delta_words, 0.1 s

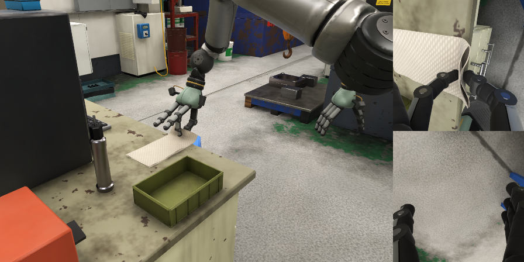R 506 438 936, 0 100 0, -100 0 -7, 126, tips 0 -75 145, 23 74 147, 0 74 147, -23 74 147. L -48 420 872, -28 91 -31, 60 42 68, 2, tips 0 15 145, 23 -99 132, 0 -5 148, -23 -103 129. Camera 1145, 0 43 90, 100 0 0

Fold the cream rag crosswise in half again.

R right 0 L right 2 down 1 away 2 close 2t500494500i500497497m500503499r500499500
